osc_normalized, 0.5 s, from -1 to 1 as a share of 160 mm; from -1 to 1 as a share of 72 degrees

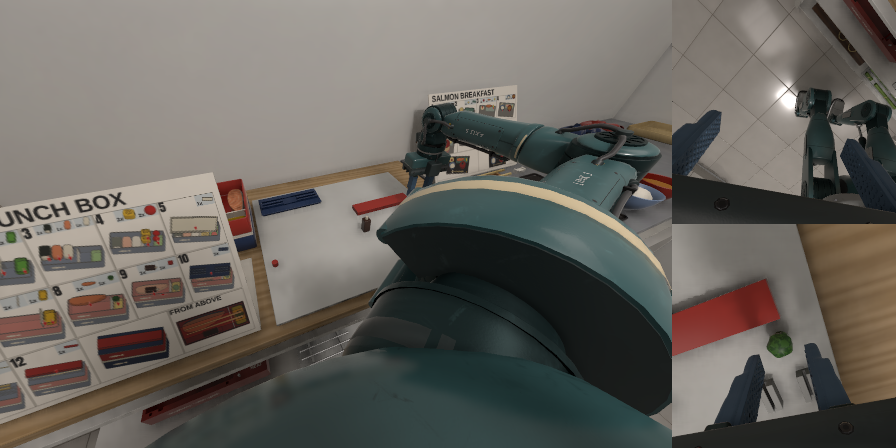R 223 -664 67, 0 0 -100, -62 -79 0, 38. L 273 330 223, 0 0 -100, 0 -100 0, 110. Base. Head -53 42. Camera 80 -67 445, 45 -59 -67, -80 -60 0

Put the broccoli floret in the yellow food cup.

[0.016, 0.012, -0.136, 0.000, 0.000, 0.000, 0.30, 0.000, 0.000, 0.000, 0.000, 0.000, 0.000, -1.00, 0.000, 0.000, 0.000, 0.000, 0.000]
